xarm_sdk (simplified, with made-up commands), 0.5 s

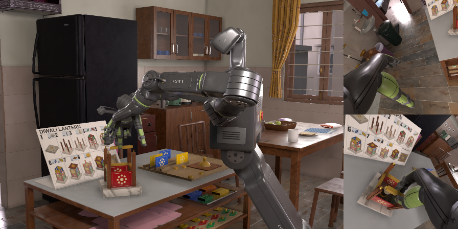R 527 11 223, 2 -2 -100, 55 -83 3, 8, tips 15 34 125, 24 57 126, 6 57 125, -10 43 56, -22 42 51. L 314 400 326, 1 0 -100, -100 0 -1, 96, tips 15 12 123, 21 -106 124, 4 -106 125, -13 -107 122, -28 -104 102. Base. Camera -218 1554 574, 31 -94 -12, -95 -31 1
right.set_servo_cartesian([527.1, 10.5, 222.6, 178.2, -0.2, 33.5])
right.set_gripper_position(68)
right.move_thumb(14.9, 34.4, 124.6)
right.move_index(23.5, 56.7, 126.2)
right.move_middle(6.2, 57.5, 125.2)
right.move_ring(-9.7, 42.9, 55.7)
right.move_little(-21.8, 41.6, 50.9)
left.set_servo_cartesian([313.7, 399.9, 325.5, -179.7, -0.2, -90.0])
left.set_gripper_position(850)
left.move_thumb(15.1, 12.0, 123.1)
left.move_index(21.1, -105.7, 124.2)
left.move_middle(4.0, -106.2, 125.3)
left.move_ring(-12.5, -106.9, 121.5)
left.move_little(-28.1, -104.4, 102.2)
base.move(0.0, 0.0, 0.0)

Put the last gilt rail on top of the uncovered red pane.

right.set_servo_cartesian([526.8, 11.4, 207.7, 176.8, -0.1, 33.4])
right.set_gripper_position(0)
right.move_thumb(15.9, 44.2, 121.6)
right.move_index(22.3, 50.5, 124.2)
right.move_middle(6.1, 53.3, 123.5)
right.move_ring(-9.8, 43.1, 55.5)
right.move_little(-21.4, 41.6, 51.0)
left.set_servo_cartesian([313.5, 399.9, 325.5, -179.7, -0.2, -90.0])
base.move(-0.1, -0.1, 0.0)
